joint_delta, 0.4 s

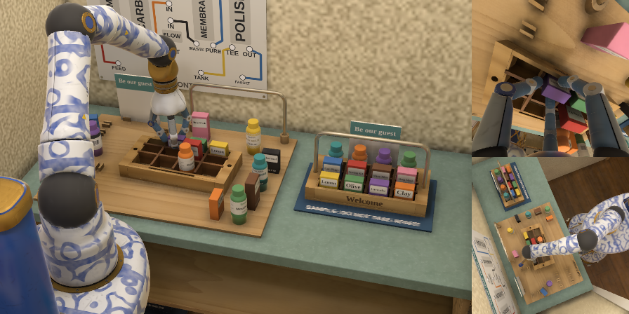R joints -21 43 -30 92 24 51 76, 569 -3 72, 0 -3 -100, -5 -100 3, 30, tips 0 -23 146, 20 12 147, -20 11 147. Torso joints 536. Base. Camera -830 -599 1091, 78 24 -58, 27 -96 -3

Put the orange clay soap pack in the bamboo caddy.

R496455488502473537485503t500498500i501501500m499501500
